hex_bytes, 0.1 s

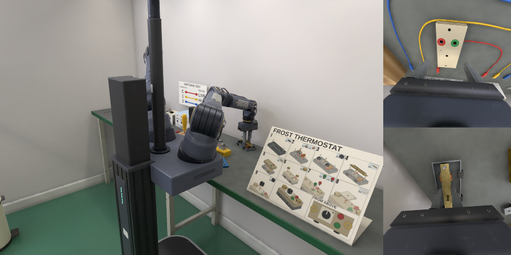R 340 571 1461, 0 100 0, -95 0 -30, 20. L -201 543 1684, 25 94 23, -67 0 74, 86. Base. Camera 612, 0 31 95, 100 0 0

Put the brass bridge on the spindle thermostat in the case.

8067FD784800800800BA484E80889C80080080037F800800800
